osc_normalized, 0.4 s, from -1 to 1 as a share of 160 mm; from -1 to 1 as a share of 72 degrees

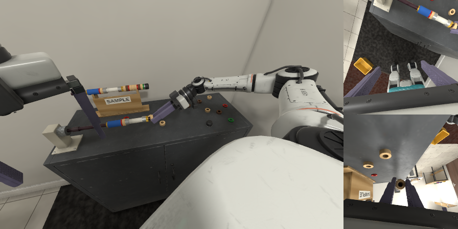R 482 -285 82, 33 80 -50, -83 50 25, 30. L 373 4 249, 0 0 -100, 0 -100 0, 128. Head -44 40. Camera 131 -59 455, 54 -53 -65, -70 -72 0

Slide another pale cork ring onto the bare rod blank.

[0.072, 0.122, -0.003, 0.000, 0.000, 0.000, 1.00, 0.000, 0.000, 0.000, 0.000, 0.000, 0.000, -1.00, 0.000, 0.000]
